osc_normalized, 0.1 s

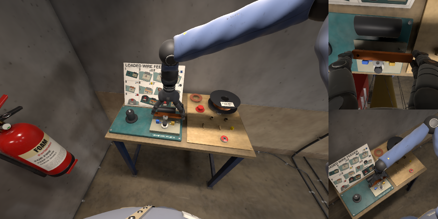R 624 59 88, 0 0 -100, 1 -100 0, 152, tips 0 -92 176, 15 88 178, -15 89 178. Camera 137 9 614, 70 11 -71, 15 -99 0

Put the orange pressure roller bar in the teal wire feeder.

[-0.001, 0.000, -0.012, 0.001, 0.001, 0.009, -0.89, 0.000, 0.000, 0.000, 0.000, 0.000, 0.000, 0.000, 0.000, 0.000]
